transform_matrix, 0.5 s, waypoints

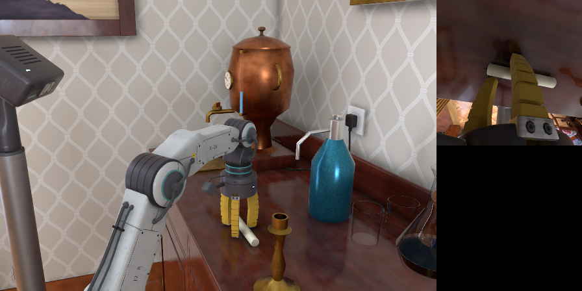R 411 238 7, 0 0 -100, 50 -86 0, 50. Camera 98 -587 486, 29 91 -29, 95 -30 -1
matrix: 0.864 0.503 0.000 0.411 0.503 -0.864 -0.001 0.238 -0.001 0.001 -1.000 0.007; gripper: 0.050

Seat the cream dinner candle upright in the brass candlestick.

matrix: 0.868 0.496 -0.003 0.411 0.496 -0.868 -0.005 0.237 -0.005 0.003 -1.000 0.007; gripper: 0.033
